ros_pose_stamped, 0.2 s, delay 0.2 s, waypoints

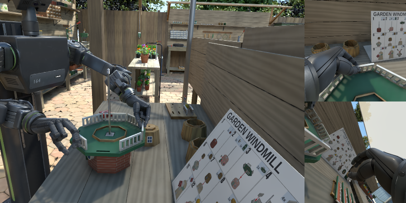R 538 -325 167, 72 -22 -66, 70 22 68, 23, tips 13 22 104, 20 57 106, 6 57 106, -8 34 56, -18 33 50. L 629 -67 149, 31 -57 -76, -86 -52 4, 0, tips 12 -33 105, 14 -47 106, 6 -38 53, -9 -36 47, -18 -35 43. Base. Camera 914 -704 462, -35 88 -31, 93 38 4
right_pose: {position: {x: 0.5380, y: -0.3253, z: 0.1675}, orientation: {x: 0.601, y: 0.685, z: 0.168, w: 0.376}}
right_gripper: {position: 0.0226}
right_thumb: {thumb_x: 0.0128, thumb_y: 0.0216, thumb_z: 0.1044}
right_index: {index_x: 0.0204, index_y: 0.0569, index_z: 0.1058}
right_middle: {middle_x: 0.0056, middle_y: 0.0568, middle_z: 0.1057}
right_ring: {ring_x: -0.0085, ring_y: 0.0340, ring_z: 0.0556}
right_little: {little_x: -0.0181, little_y: 0.0331, little_z: 0.0499}
left_pose: {position: {x: 0.6290, y: -0.0674, z: 0.1489}, orientation: {x: 0.821, y: -0.455, z: 0.291, w: 0.185}}
left_gripper: {position: 0.0000}
left_thumb: {thumb_x: 0.0122, thumb_y: -0.0327, thumb_z: 0.1048}
left_index: {index_x: 0.0137, index_y: -0.0465, index_z: 0.1059}
left_middle: {middle_x: 0.0057, middle_y: -0.0382, middle_z: 0.0531}
left_ring: {ring_x: -0.0089, ring_y: -0.0362, ring_z: 0.0467}
left_little: {little_x: -0.0185, little_y: -0.0350, little_z: 0.0425}
base: {forward: 0.0000, left: 0.0000, turn_left: 0.000}

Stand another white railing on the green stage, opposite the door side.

right_pose: {position: {x: 0.5379, y: -0.3248, z: 0.1675}, orientation: {x: 0.597, y: 0.690, z: 0.165, w: 0.373}}
right_gripper: {position: 0.0231}
right_thumb: {thumb_x: 0.0128, thumb_y: 0.0217, thumb_z: 0.1044}
right_index: {index_x: 0.0203, index_y: 0.0575, index_z: 0.1057}
right_ring: {ring_x: -0.0085, ring_y: 0.0340, ring_z: 0.0558}
right_little: {little_x: -0.0176, little_y: 0.0333, little_z: 0.0491}
left_pose: {position: {x: 0.6286, y: -0.0672, z: 0.1471}, orientation: {x: 0.817, y: -0.462, z: 0.291, w: 0.185}}
left_gripper: {position: 0.0011}
left_thumb: {thumb_x: 0.0115, thumb_y: -0.0294, thumb_z: 0.1050}
left_index: {index_x: 0.0132, index_y: -0.0496, index_z: 0.1059}
left_ring: {ring_x: -0.0091, ring_y: -0.0364, ring_z: 0.0464}
left_little: {little_x: -0.0181, little_y: -0.0350, little_z: 0.0425}
base: {forward: -0.0002, left: -0.0003, turn_left: 0.000}
